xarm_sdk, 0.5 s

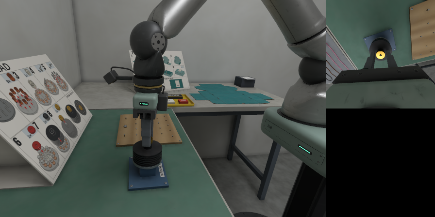R 563 80 907, 0 0 -100, -21 -98 0, 32. Base. Camera 588 476 1133, -14 -93 -35, -99 14 4
arm.set_servo_cartesian([562.8, 79.7, 907.1, -179.8, 0.2, -11.8])
arm.set_gripper_position(250)
base.move(0.0, 0.0, 0.0)

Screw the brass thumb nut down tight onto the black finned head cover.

arm.set_servo_cartesian([562.8, 79.5, 907.2, -179.9, 0.1, -11.6])
arm.set_gripper_position(22)
